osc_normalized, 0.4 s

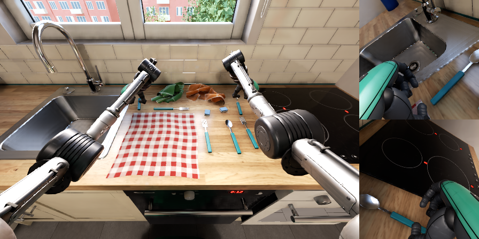R 669 -307 208, 15 -1 -99, -14 -99 -2, 18, tips 17 23 107, 17 68 108, 6 44 74, -10 40 66, -21 39 60. L 645 210 201, 17 1 -98, -13 -99 -4, 18, tips 17 -23 107, 17 -69 108, 7 -43 75, -9 -40 66, -21 -39 60. Base. Head 0 39. Camera 120 0 590, 73 0 -69, 0 -100 0

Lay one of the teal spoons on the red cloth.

[0.000, 0.000, 0.000, 0.000, 0.000, 0.000, 0.69, 0.008, 0.024, -0.004, 0.002, 0.007, 0.003, 0.000, -0.001, 0.003, 0.000, 0.006, -0.002, -0.002, -0.001, -0.008, 0.000, 0.000, 0.000, 0.000, 0.000, 0.000, 0.69, 0.003, -0.012, -0.007, 0.000, 0.008, -0.003, 0.000, 0.000, 0.000, 0.000, 0.000, 0.000, -0.001, 0.000, -0.006, 0.000, 0.000, 0.000, 0.000, 0.000]
